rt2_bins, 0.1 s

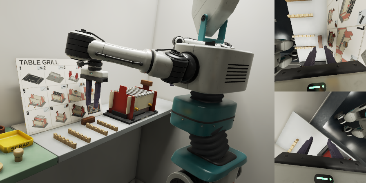R 437 -239 184, 0 0 -100, -71 70 -1, 66. L 445 314 94, -1 0 -100, 93 36 -1, 36. Base. Camera -436 818 397, 73 -65 -21, -64 -76 12

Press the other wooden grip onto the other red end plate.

0 128 128 128 128 128 128 124 127 131 122 128 127 125 183 128 128 128
